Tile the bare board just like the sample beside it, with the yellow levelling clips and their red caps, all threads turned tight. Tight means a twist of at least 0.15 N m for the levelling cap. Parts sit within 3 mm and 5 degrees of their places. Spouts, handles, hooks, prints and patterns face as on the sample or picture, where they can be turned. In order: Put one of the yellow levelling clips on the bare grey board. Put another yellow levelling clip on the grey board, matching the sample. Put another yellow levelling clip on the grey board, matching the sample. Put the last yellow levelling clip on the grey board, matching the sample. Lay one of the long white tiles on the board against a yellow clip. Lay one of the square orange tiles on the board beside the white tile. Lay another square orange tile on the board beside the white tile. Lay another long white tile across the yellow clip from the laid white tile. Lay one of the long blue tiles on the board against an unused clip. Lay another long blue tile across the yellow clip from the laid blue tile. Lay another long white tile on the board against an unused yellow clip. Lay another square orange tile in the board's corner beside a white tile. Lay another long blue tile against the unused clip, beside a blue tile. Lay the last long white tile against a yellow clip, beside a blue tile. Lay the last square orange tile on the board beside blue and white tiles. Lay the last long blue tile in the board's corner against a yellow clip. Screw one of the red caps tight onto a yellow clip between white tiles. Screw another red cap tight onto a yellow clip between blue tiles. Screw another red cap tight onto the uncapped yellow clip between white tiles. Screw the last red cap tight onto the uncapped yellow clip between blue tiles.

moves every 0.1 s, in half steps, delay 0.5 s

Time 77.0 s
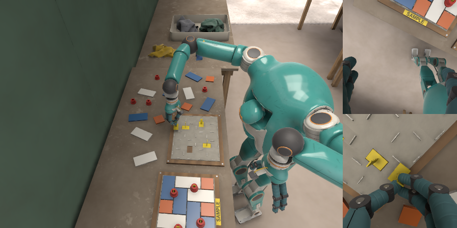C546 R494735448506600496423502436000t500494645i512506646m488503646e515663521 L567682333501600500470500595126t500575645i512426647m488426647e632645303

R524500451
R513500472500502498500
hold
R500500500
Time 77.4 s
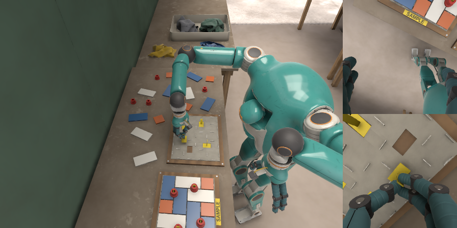C546 R504734427509600498421506439000t500494645i512505646m488503646e510665502 L567682333501600500470500595126t500575645i512426647m488426647e632645303

hold
R500502502
R501510504500498500500
R499518506498496500500
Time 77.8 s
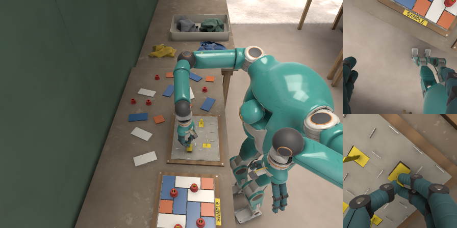C546 R510734416510599499420507441000t500494645i512505646m488503646e510665491 L567682333501600500470500595126t500575645i512426647m488426647e632645303

R499518504
R500512502
R500506498
R498504496499500504500
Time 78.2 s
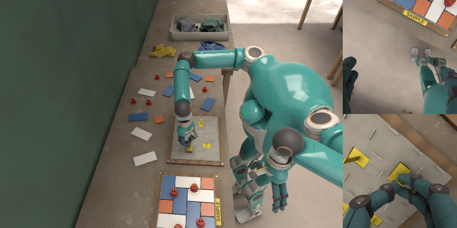C546 R510734416510599498420507441000t500494645i512505646m488503646e510665491 L567682333501600500470500595126t500575645i512426647m488426647e632645303

R502504500493500511500
R506504503490500515500
R507504505492500515500i500496499
R507504505495500511500t500504499i500497499m500498499
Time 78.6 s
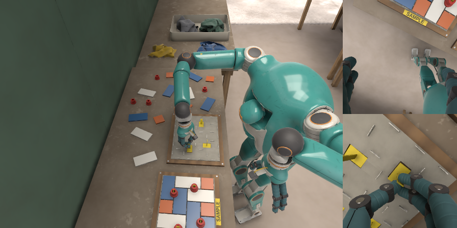C546 R510738417510599498421507439000t500494645i512505646m488503646e510667492 L567682333501600500470500595126t500575645i512426647m488426647e632645303

R504502503497500504500
Rt500504498
Ri500496498m500496499
hold
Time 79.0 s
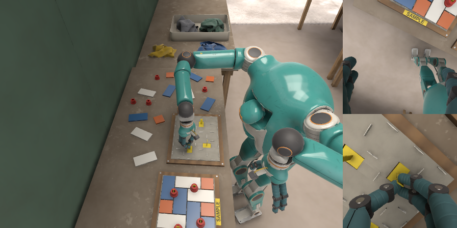C546 R510739417504600494421499439000t500494645i512505646m488503646e510667494 L567682333501600500470500595126t500575645i512426647m488426647e632645303

Rt500503499i500497499m500497499
Rt500501500i500499500m500499500
R500502500t500499500i500501500m500501500
Rt500498500i500502500m500503500
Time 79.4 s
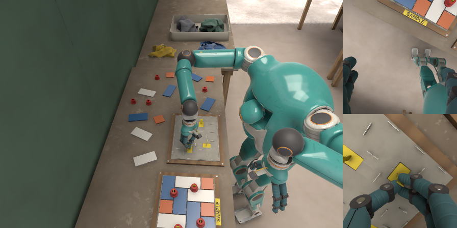C546 R511739417499600491421493439000t500495645i512506647m488503646e510667496 L567682333501600500470500595126t500575645i512426647m488426647e632645303

Rt500497500i500504500m500504500
Rt500496500i500505500m500505500
R500494500t500488500i500512500m500513500
R500472500t500481500i500519500m500520500
R495452505500496500500t500476500i500524500m500526500
R471450524500490500500t500478500i500522500m500524500
R446460547500486500500
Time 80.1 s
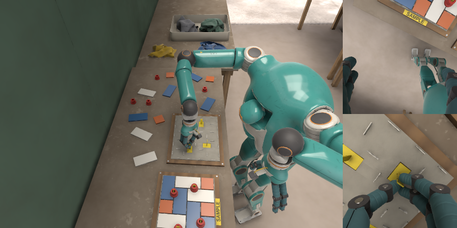C546 R511739417499600491421494439000t500492645i512508647m488505647e510667496 L567682333501600500470500595126t500575645i512426647m488426647e632645303

R433476557500484500500e506484550
R433492557500486500500e508490543
R444500548500488500500
R458500536500490500500
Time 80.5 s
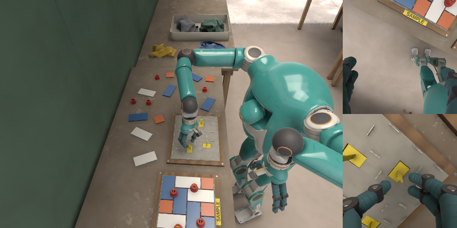C546 R510734418499600491422493438034t500474646i512525647m488524647e510664497 L567682333501600500470500595126t500575645i512426647m488426647e632645303

R476500519
hold
R500500500
hold
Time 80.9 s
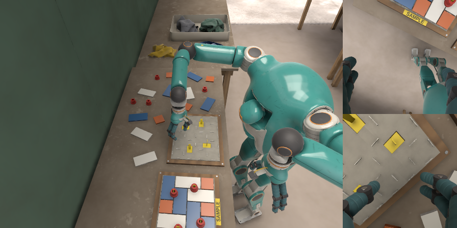C546 R497728429500600491429493430062t500460646i512539647m488539647e511661507 L567682333501600500470500595126t500575645i512426647m488426647e632645303

hold
hold
B504502500
B515507499
